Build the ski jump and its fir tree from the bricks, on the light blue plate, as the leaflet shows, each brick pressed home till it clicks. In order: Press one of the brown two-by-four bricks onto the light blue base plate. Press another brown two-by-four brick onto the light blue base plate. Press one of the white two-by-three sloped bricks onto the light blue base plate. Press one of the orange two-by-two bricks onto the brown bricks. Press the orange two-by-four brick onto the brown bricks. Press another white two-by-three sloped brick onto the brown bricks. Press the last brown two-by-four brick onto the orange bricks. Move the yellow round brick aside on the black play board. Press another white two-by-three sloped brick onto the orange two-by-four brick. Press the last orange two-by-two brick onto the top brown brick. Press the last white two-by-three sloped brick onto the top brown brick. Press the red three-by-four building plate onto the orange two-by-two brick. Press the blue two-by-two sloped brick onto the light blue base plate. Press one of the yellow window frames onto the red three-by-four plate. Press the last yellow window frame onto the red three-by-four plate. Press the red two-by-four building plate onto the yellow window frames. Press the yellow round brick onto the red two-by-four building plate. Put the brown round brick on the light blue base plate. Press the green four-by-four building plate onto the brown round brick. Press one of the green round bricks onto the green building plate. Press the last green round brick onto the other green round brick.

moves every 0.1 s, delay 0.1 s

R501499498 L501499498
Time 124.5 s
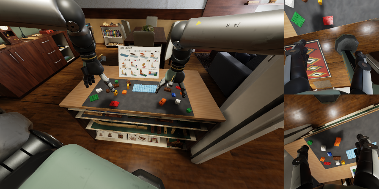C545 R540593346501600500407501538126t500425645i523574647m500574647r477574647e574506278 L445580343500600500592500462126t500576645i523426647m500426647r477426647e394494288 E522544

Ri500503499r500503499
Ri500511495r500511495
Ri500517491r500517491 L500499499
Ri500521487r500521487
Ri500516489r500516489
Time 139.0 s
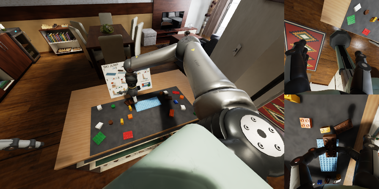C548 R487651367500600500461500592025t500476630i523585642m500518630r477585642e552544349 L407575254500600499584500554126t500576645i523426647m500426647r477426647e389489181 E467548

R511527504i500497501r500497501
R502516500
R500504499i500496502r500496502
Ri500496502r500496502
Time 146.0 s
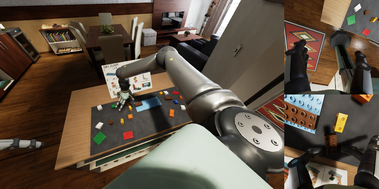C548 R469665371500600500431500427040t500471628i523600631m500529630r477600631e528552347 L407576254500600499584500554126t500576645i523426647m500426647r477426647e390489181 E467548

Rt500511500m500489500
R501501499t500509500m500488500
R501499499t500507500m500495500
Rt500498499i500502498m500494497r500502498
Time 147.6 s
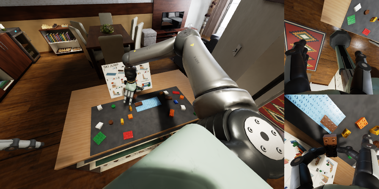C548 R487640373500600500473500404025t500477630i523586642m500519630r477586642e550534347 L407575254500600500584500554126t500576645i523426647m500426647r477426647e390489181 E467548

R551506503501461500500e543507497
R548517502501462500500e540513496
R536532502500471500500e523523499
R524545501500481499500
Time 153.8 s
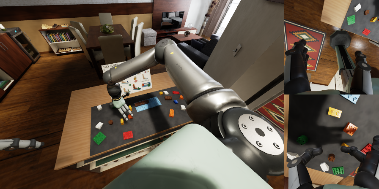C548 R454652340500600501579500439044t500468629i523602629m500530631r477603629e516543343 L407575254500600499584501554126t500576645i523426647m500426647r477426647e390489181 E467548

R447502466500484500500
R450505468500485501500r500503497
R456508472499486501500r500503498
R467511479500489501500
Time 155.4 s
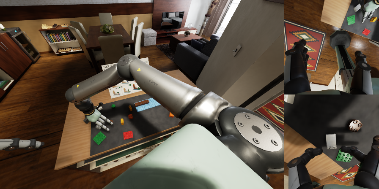C548 R423658321500600500595500468044t500468629i523602629m500530631r477603629e489550327 L408575255500600499584500554126t500576645i523426647m500426647r477426647e390489181 E467548

R502504499500499500500
R501509498
R501514498500499500500
R501516499t500503500m500498500
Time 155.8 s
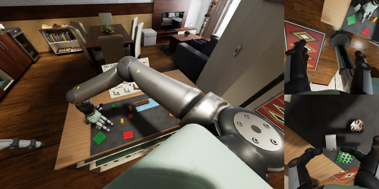C548 R423662321500600500595500469044t500468629i523602629m500530631r477603629e488553326 L408575255500600499584500554126t500576645i523426647m500426647r477426647e390489181 E467548

R501514499t500507500m500495500
R501509500t500510500m500491500
R502505500t500511500m500489500
Rt500509500m500489500
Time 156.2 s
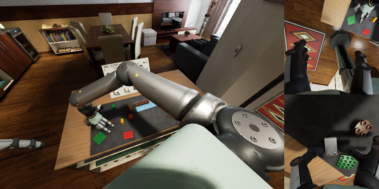C548 R422667321500600500595500470026t500477629i523602629m500521631r477603629e487556325 L408575255500600499584500554126t500576645i523426647m500426647r477426647e390489181 E467548

Rt500505500m500495500
Rt500498498i500499502m500494497r500498502
Ri500497503m500494496r500497503
R502498500i500495504
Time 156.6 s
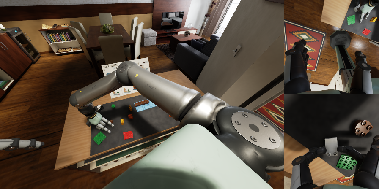C548 R423667321500600500595500470026t500476629i523600631m500519630r477601631e487556325 L408575255500600500584500554126t500576645i523426647m500426647r477426647e390489181 E467548

R502488500t500503498i500497502m500494498
R504477501t500505499e503482504
R515470507500503500500t500506498i500503498m500494498r500498501
R528467514500507500500t500506498i500502498m500492497r500497502
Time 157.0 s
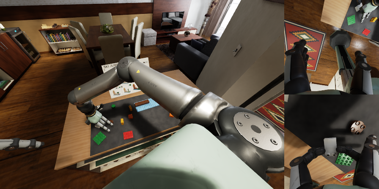C548 R425658323500600500595500468025t500476629i523595636m500519630r477599632e491549328 L408575255500600500584500554126t500576645i523426647m500426647r477426647e391489181 E467548

R541470522500510500500t500506497i500501499m500491496r500497503
R549475528500512500500t500507497i500499501m500490496r500494505
R553480530499514500500i500495503m500489495r500493505
R553485529499514499500t500508497i500496503m500488495r500497502
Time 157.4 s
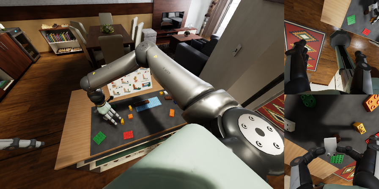C548 R447647335500600500586500449025t500476629i523593637m500519631r477592638e511541340 L407575254500600499584500554126t500576645i523426647m500426647r477426647e390489181 E467548

R553488529500514499500t500509496m500487494
R553489529500513500500i500497502m500486494r500499501e550490513
R554490530500514500500t500510496m500485493r500496502
R553493529500514500500i500495503r500495503
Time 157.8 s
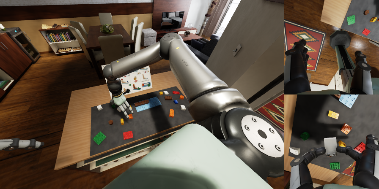C548 R470643349500600500573501432025t500476629i523590639m500519631r477589639e535537347 L407575254500600500584500554126t500576645i523426647m500426647r477426647e390489181 E467548

R554495530500514500500i500494504r500496503
R553495530500513500500i500494504m500485492r500494504
R553496530500513500500i500495503r500495503
R553498530499514499500i500498501r500499500e542500495
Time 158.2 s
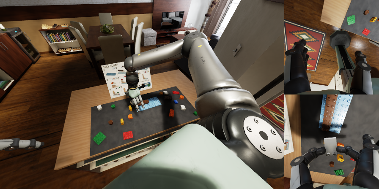C548 R494641362499600500558500418025t500476630i523584643m500519631r477584643e558538347 L407575254500600499584500554126t500576645i523426647m500426647r477426647e390489181 E467548

R553500530500514499500i500499500r500500499e539501493
R552501530500514500500i500499500r500499500e536505492
R553507530500514500500i500498501r500496502e535506491
R548514527500513500500i500496502r500495503
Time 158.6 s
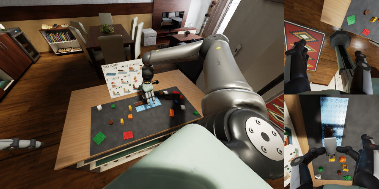C548 R517644375499600500539500408025t500476630i523582643m500519631r477582643e575539343 L407575255500600500584500554126t500576645i523426647m500426647r477426647e389489181 E467548

R531529518500508500500
R511541506501503500500t500510495m500484491
R502541501t500512493m500481489r500499500e493524505
R499530500t500514492i500499500m500478487r500500499e493521504 Le500500502
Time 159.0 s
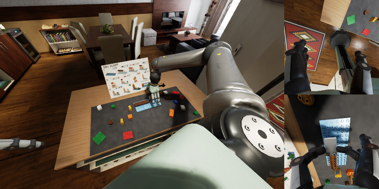C548 R522659379500600500535500406025t500476630i523579645m500519631r477579645e576548344 L407576255500600499584501554126t500576645i523426647m500426647r477426647e389489181 E467548

R500517498t500516491m500476485
Rt500515492i500498500m500477486r500499500
Rt500512494i500497501m500482490r500496502
Rt500510495m500485492r500497501
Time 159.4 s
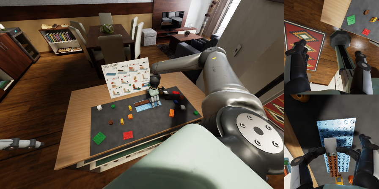C548 R522662378500600500535500406025t500476630i523576645m500518631r477577645e576550344 L407575254500600499584501554126t500576645i523426647m500426647r477426647e389489181 E467548

Ri500500501r500499501
Ri500501500r500501500
R499500499
hold
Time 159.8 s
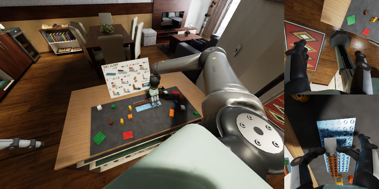C548 R522662378500600500535500406025t500476630i523577646m500518631r477577646e576550344 L407575255500600499584501554126t500576645i523426647m500426647r477426647e389489181 E467548

hold
hold
R498500498
R497502496500501499500
R498503497
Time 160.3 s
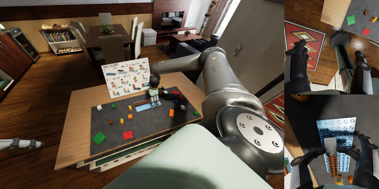C548 R521663378500600500534500406025t500476630i523577646m500518631r477577646e575550344 L407575255500600499584501554126t500576645i523426647m500426647r477426647e389489181 E467548

R499503498500500500500
R499502499
hold
Rt500511494m500482490
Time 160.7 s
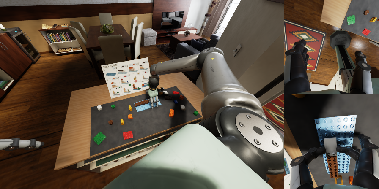C548 R521664378500600500534500406025t500476630i523577646m500519631r477577646e574551345 L407575255500600499584500554126t500576645i523426647m500426647r477426647e389489181 E467548

Rt500513493i500501499m500480488
Rt500515492m500477486
Rt500517491m500475484
R500501499t500519488m500472480
R500504499
R500508499
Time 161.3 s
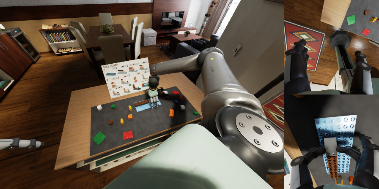C548 R521664378500600500534500406025t500476630i523578645m500519631r477577646e574551345 L407575255500600499584500554126t500576645i523426647m500426647r477426647e389489181 E467548

R500511498m500472481
R500512499
R500511498
R500510498
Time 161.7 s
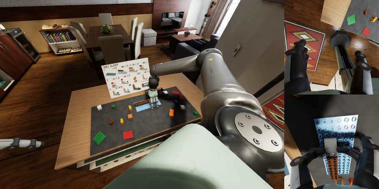C548 R521666379500600501534501406025t500477628i523578645m500520629r477577646e573552346 L407576255500600500584500554126t500576645i523426647m500426647r477426647e389489182 E467548

Rt500518491
hold
R500509498
R500505498
R500501498t500514494m500477489
